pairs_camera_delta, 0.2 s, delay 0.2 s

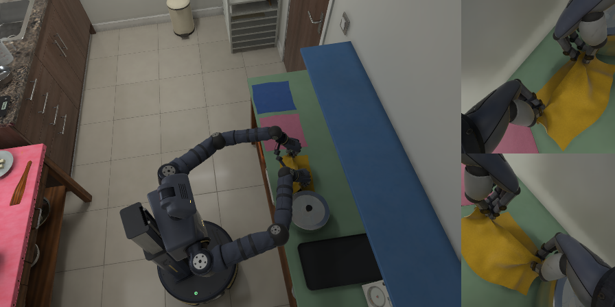R 370 142 1668, 10 50 86, 92 -38 11, 0, tips 18 40 123, 19 55 126, 8 50 126, -12 47 122, -28 49 109. L 347 12 1747, 10 49 86, -98 -8 16, 0, tips 15 -45 121, 22 -49 125, 3 -43 124, -13 -47 122, -28 -49 109. Base. Camera 2378, -6 -50 -86

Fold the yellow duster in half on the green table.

R: position x=-4 y=-16 z=-29 rotation rx=+0.1 ry=+1.9 rz=-1.2 thumb thumb_x=+0 thumb_y=+25 thumb_z=-12 index index_x=+1 index_y=-16 index_z=-7 middle middle_x=-2 middle_y=-11 middle_z=-6 ring ring_x=+0 ring_y=+0 ring_z=+0 little little_x=+0 little_y=+0 little_z=+0 | L: position x=-4 y=-18 z=-30 rotation rx=+0.2 ry=+1.6 rz=-1.0 thumb thumb_x=+3 thumb_y=-20 thumb_z=-9 index index_x=-3 index_y=+18 index_z=-9 middle middle_x=+1 middle_y=+5 middle_z=-3 ring ring_x=+0 ring_y=+0 ring_z=+0 little little_x=+0 little_y=+0 little_z=+0 | base forward=+0 left=+0 turn_left=+0.0
